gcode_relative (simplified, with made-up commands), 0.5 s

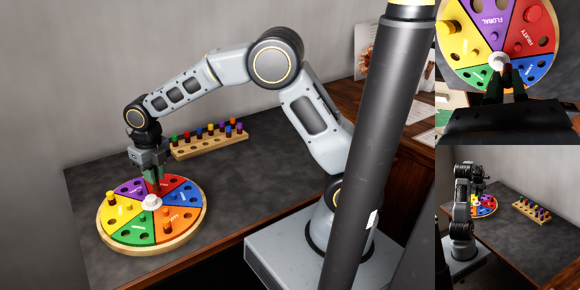R 419 327 117, 0 1 -100, 35 -94 -1, 19. Base. Camera -251 493 621, 74 -41 -53, -50 -87 -3

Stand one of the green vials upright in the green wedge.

G91 G1 X-59.4 Y91.4 Z-8.2 A-0.3 B0.2 C0.4 S0.4
